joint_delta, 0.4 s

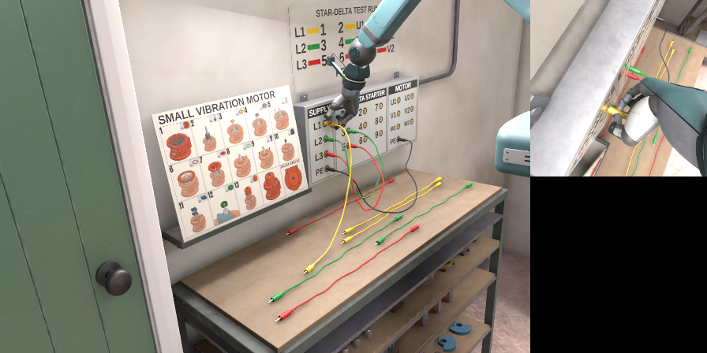R joints -2 36 100 24 106, 660 52 1166, 41 59 -69, 2 -77 -64, 0, tips 17 37 106, 19 57 109, 6 45 62. Torso joints 870. Camera -183 1025 1472, 72 -61 -33, -66 -74 -9

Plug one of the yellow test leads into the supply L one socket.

R498507482508501500t505524484i505476480m500500500
